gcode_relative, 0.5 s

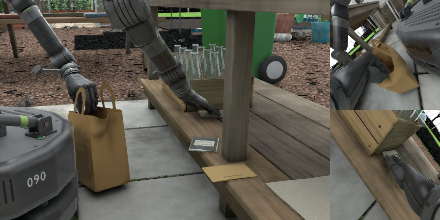R 616 -295 145, -3 1 -100, 93 -36 -4, 36, tips 56 104 74, 26 147 92, 4 161 91, -18 149 92, -40 123 85. L 378 -28 206, -12 -32 -94, 34 88 -34, 0, tips 13 -40 124, 21 -46 124, 5 -47 125, -12 -47 122, -27 -49 109. Camera -449 -853 550, 81 51 -28, 53 -85 -1

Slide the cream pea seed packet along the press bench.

T1 G91 G1 X-50.1 Y27.4 Z0.8 A0.0 B0.0 C0.0 S31.3
T2 G91 G1 X-0.4 Y0.0 Z0.0
